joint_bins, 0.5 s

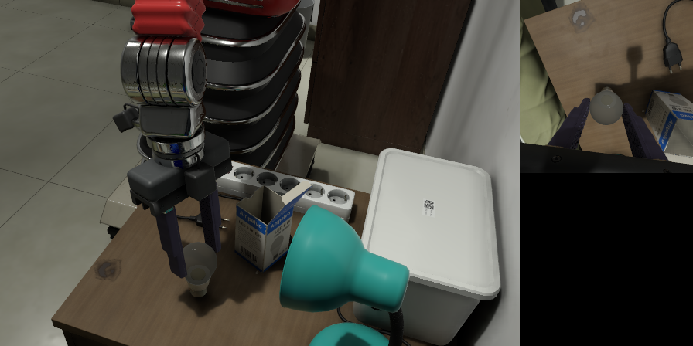R joints -16 69 73 11 33 -59, 679 217 87, 6 13 -99, -91 41 -1, 54. Camera 1091 414 611, -75 -20 -63, -31 95 6

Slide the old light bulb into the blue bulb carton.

126 100 147 125 137 133 96
